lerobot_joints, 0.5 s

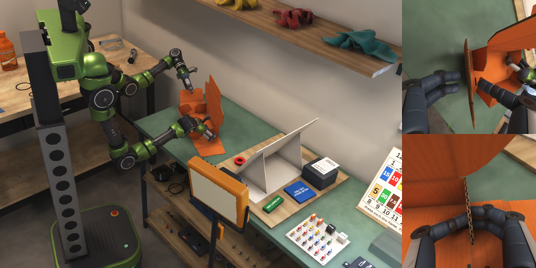R joints -9 7 101 32 -57 84, 672 -105 13, 75 -10 -66, -14 -99 0, 0, tips 0 -7 127, 12 7 129, -12 7 129. L joints 15 35 76 77 -111 84, 669 196 107, 22 -54 -81, -29 -83 48, 28, tips 0 23 130, 12 -22 131, -12 -22 131. Torso joints 595. Base. Camera -149 -1681 1315, 35 73 -59, 92 -40 5
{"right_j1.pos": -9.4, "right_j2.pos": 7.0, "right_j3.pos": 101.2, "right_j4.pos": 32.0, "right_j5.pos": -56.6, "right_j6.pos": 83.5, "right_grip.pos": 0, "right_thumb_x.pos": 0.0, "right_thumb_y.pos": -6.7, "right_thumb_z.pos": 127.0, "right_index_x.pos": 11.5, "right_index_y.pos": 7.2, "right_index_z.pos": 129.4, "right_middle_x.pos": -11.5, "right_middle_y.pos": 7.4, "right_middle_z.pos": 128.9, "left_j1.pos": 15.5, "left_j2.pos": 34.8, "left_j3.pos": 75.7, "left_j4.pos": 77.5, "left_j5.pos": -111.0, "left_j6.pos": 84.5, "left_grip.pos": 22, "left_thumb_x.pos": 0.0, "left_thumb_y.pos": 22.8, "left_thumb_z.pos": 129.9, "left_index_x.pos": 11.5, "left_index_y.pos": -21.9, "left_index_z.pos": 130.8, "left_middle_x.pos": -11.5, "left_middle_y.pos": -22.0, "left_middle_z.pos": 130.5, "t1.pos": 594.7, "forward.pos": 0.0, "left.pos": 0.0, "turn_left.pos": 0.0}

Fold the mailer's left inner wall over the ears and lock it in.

{"right_j1.pos": -9.4, "right_j2.pos": 6.2, "right_j3.pos": 99.9, "right_j4.pos": 33.3, "right_j5.pos": -54.2, "right_j6.pos": 81.2, "right_grip.pos": 0, "right_thumb_x.pos": 0.0, "right_thumb_y.pos": 6.1, "right_thumb_z.pos": 117.9, "right_index_x.pos": 11.5, "right_index_y.pos": -4.3, "right_index_z.pos": 122.6, "right_middle_x.pos": -11.5, "right_middle_y.pos": -4.2, "right_middle_z.pos": 123.0, "left_j1.pos": 6.7, "left_j2.pos": 29.4, "left_j3.pos": 99.0, "left_j4.pos": 63.4, "left_j5.pos": -112.9, "left_j6.pos": 103.0, "left_grip.pos": 13, "left_thumb_x.pos": 0.0, "left_thumb_y.pos": 18.4, "left_thumb_z.pos": 129.0, "left_index_x.pos": 11.5, "left_index_y.pos": -18.0, "left_index_z.pos": 130.4, "left_middle_x.pos": -11.5, "left_middle_y.pos": -18.5, "left_middle_z.pos": 130.1, "t1.pos": 593.9, "forward.pos": 0.0, "left.pos": 0.0, "turn_left.pos": 0.0}
